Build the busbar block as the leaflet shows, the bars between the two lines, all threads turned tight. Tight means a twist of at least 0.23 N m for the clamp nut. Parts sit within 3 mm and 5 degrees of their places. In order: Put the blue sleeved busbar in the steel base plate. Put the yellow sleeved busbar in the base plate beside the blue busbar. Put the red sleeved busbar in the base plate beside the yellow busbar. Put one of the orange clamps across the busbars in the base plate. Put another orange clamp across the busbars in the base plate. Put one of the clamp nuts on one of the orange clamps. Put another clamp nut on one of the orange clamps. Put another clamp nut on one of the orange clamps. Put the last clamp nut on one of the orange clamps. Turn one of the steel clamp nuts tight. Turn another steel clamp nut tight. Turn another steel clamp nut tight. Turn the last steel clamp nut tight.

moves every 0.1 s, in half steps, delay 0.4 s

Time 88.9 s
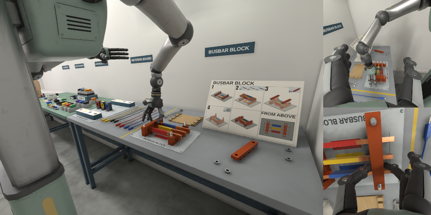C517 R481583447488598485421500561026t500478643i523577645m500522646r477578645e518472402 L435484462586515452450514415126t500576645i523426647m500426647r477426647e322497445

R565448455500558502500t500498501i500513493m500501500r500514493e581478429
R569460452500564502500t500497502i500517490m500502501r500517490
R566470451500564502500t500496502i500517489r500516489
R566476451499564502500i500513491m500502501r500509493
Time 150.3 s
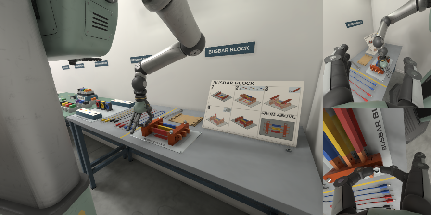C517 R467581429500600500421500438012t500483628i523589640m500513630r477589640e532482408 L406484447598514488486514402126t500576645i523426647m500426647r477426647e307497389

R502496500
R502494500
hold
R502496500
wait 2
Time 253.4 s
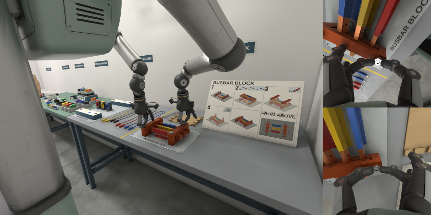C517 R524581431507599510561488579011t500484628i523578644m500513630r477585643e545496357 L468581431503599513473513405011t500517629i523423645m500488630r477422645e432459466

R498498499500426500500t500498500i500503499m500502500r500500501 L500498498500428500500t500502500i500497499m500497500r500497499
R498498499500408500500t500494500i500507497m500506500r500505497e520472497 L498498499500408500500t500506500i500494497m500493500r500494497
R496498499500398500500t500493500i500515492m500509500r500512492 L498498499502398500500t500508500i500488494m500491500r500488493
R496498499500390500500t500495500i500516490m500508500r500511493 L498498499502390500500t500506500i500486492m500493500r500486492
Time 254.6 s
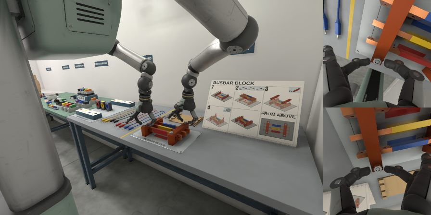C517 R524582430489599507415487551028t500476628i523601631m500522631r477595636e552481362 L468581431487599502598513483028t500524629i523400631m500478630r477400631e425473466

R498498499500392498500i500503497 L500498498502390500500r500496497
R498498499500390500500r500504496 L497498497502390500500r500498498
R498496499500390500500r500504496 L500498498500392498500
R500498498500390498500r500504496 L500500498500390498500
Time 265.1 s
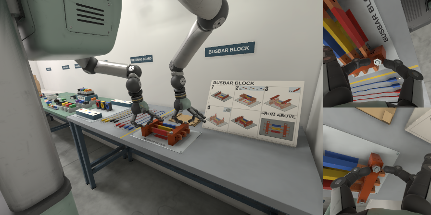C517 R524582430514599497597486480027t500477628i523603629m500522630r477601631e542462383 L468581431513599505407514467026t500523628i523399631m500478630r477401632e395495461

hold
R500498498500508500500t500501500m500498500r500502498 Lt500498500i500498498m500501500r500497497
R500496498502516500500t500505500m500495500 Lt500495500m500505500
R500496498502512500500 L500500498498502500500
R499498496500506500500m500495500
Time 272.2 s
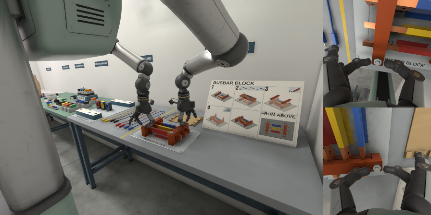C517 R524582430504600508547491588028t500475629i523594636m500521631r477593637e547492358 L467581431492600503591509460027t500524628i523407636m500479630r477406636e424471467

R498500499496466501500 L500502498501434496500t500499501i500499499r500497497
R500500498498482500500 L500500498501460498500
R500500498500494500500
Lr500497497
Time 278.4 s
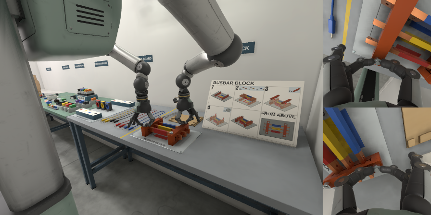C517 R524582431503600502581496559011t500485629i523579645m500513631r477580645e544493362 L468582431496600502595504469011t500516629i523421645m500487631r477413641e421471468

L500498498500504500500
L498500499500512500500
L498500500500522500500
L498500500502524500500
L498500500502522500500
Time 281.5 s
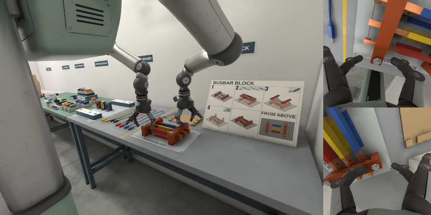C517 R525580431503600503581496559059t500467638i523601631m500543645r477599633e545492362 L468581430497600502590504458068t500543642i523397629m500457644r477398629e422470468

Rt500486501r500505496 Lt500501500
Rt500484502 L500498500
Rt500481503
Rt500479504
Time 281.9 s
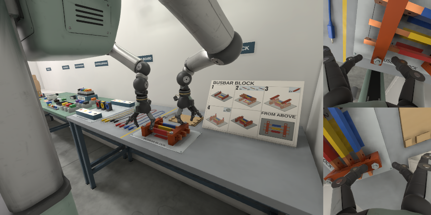C517 R525580431502600502581497559056t500469639i523600631m500543645r477597634e545492363 L467582430497600502590504458069t500544644i523397629m500457645r477397629e422470468

Rt500477505
Rt500476505
Rt500476505
Rt500476504
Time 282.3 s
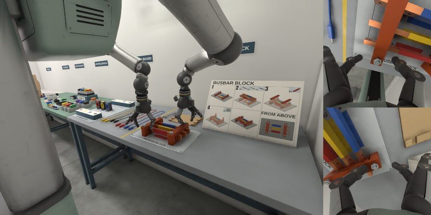C517 R525580431502600502581497559057t500468638i523600631m500543645r477601631e545492363 L468582431497600502591504458070t500545644i523397629m500457645r477397629e422470468

R492516492t500476504 L500494500
R491510490t500476503 L500488500
R495494487503498495500e514486497 L496472499
R500460482503494495500t500486501e534454498 L485444499
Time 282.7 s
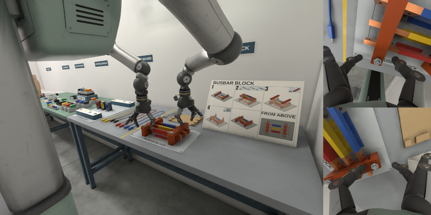C517 R525579432502600502581497559063t500463640i523600631m500543645r477601630e545492363 L468582431497600502590504458070t500545644i523397629m500457645r477397629e422470468

R509422471503486497500t500499500e553424491 L470420503
R519402450501474498500t500511500e565402478 L448406505
R525404432500466498500t500514500e568388465 L428408507
R529412425498462499500e561382456 L420416511e431424523
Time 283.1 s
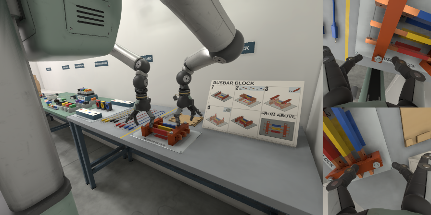C517 R525576430503600502579497561084t500442644i523600631m500543645r477601630e548487362 L466575431496600502591504458070t500545644i523397629m500457645r477397629e420466470

R530424427498462499500e548388453 L422428511e434424516
R528440436498466499500e533402459 L434444508e439446511
R519460452498476500500t500502500e519434469 L452466506
R509480477498488500500e508470484 L476484504
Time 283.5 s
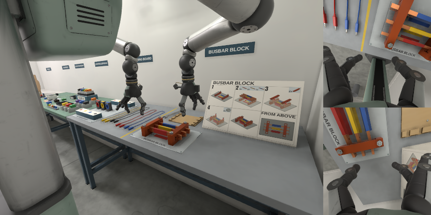C517 R530556417504600503563495577073t500452644i523600631m500543645r477601630e563464355 L452555433497600502590504458070t500545644i523397629m500457645r477397629e407452476

hold
hold
R500500500
hold
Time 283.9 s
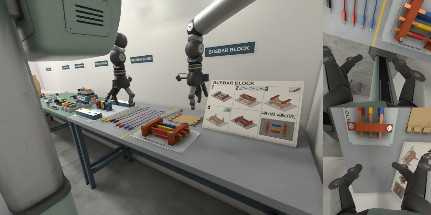C517 R534547407503600503548495588071t500455644i523600631m500543645r477601630e568449347 L442547434497600502591504458070t500545644i523397629m500457645r477397629e396444477

hold
hold
hold
hold
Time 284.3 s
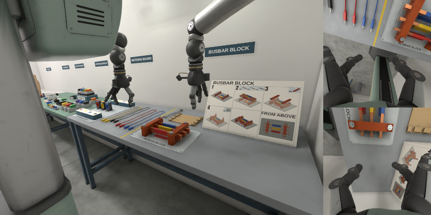C517 R534547407503600503548496588070t500455644i523600631m500543645r477601630e568449347 L442547435496600502590504458070t500545644i523397629m500457645r477397629e396444477

hold
hold
hold
hold
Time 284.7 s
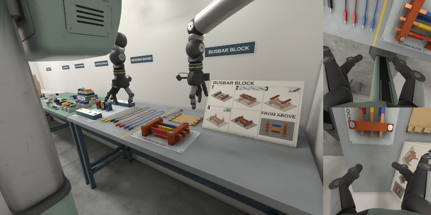C517 R534547407503600503548496588070t500455644i523600631m500543645r477601630e568449347 L442547435496600502590504458070t500545644i523397629m500457645r477397629e396444477

hold
hold
hold
hold
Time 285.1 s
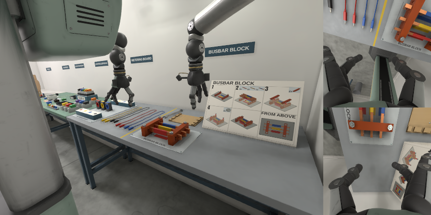C517 R534547407503600503548496588070t500455644i523600631m500543645r477601630e568449347 L442547435496600502590504458070t500545644i523397629m500457645r477397629e396444477

hold
hold
hold
hold
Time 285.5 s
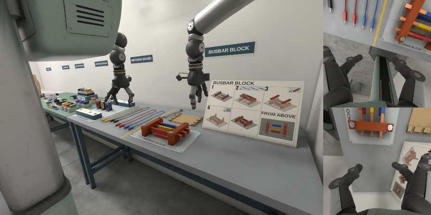C517 R534547407503600503548496588070t500455644i523600631m500543645r477601630e568449347 L442547435496600502590504458070t500545644i523397629m500457645r477397629e396444477

done
